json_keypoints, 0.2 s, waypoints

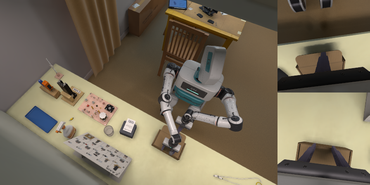R 620 41 810, 20 1 -98, 2 -100 0, 69. L 426 54 804, 30 1 -95, -2 100 1, 0. Base. Camera 925 -66 2233, -41 -23 -89, -51 86 1
{"right": {"points": [596.8, 40.6, 927.3, 619.2, 86.1, 809.7, 621.2, -3.4, 809.5]}, "left": {"points": [389.5, 53.1, 918.0, 425.8, 64.3, 803.8, 426.1, 44.3, 803.6]}, "base": [0.0, 0.0, 0.000]}

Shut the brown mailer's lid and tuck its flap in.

{"right": {"points": [597.6, 40.4, 916.1, 619.2, 86.1, 798.4, 621.4, -3.5, 798.1]}, "left": {"points": [393.9, 53.4, 904.3, 418.8, 64.6, 787.1, 419.3, 44.6, 787.0]}, "base": [0.0, 0.0, -0.001]}
